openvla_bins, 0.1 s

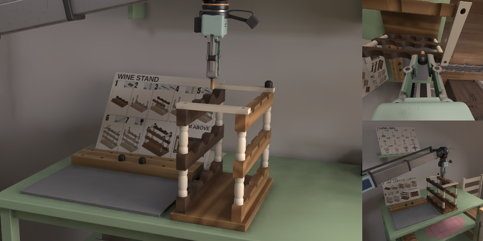R 78 -122 1278, -2 97 24, -23 23 -95, 20. Camera 1336, 1 -97 -23

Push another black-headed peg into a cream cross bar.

137 131 111 128 130 128 0
